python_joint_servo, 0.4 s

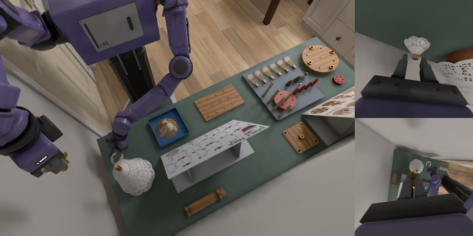R joints 143 -2 15 42 24 -122 -66, 601 -204 588, 9 -17 -98, -88 -47 0, 10. L joints 58 -6 76 68 -142 -39 59, 450 -242 49, 39 -59 -71, 84 54 0, 34. Torso joints 815. Camera 768 14 973, -38 10 -92, 39 92 -6
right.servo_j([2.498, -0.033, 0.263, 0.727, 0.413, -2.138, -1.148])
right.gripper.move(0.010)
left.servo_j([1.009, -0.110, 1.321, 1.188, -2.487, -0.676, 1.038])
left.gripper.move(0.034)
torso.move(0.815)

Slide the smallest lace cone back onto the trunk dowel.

right.gripper.move(0.000)
left.servo_j([1.029, -0.098, 1.329, 1.224, -2.465, -0.703, 1.044])
left.gripper.move(0.000)
